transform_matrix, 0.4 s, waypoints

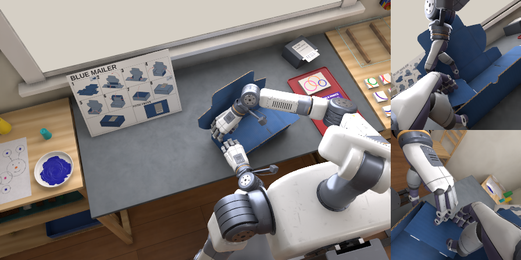R 474 105 94, 3 1 -100, -36 93 0, 37, tips 15 20 124, 21 74 125, 4 71 125, -12 74 122, -28 75 109. L 395 84 76, 43 -5 -90, -90 -13 -42, 61, tips 15 -8 124, 21 -84 125, 4 -84 126, -13 -86 121, -28 -87 109. Base. Camera -97 369 1349, 44 -11 -89, -24 -97 0
right matrix: -0.932 -0.362 0.029 0.474 -0.362 0.932 0.011 0.105 -0.031 0.000 -1.000 0.094; gripper: 0.037; thumb: 0.015 0.020 0.124; index: 0.021 0.074 0.125; middle: 0.004 0.071 0.125; ring: -0.012 0.074 0.122; little: -0.028 0.075 0.109
left matrix: 0.093 -0.898 0.430 0.395 -0.990 -0.128 -0.053 0.084 0.103 -0.421 -0.901 0.076; gripper: 0.061; thumb: 0.015 -0.008 0.124; index: 0.021 -0.084 0.125; middle: 0.004 -0.084 0.126; ring: -0.013 -0.086 0.121; little: -0.028 -0.087 0.109
base: 0.000 0.000 0.000

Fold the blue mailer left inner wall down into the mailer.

right matrix: -0.932 -0.362 0.024 0.475 -0.362 0.932 -0.012 0.102 -0.018 -0.020 -1.000 0.083; gripper: 0.042; index: 0.020 0.073 0.125; middle: 0.004 0.082 0.129; little: -0.028 0.076 0.109
left matrix: 0.093 -0.902 0.422 0.396 -0.990 -0.127 -0.053 0.084 0.101 -0.414 -0.905 0.066; gripper: 0.059; thumb: 0.014 -0.009 0.124; index: 0.021 -0.085 0.125; middle: 0.004 -0.085 0.125; ring: -0.013 -0.085 0.122
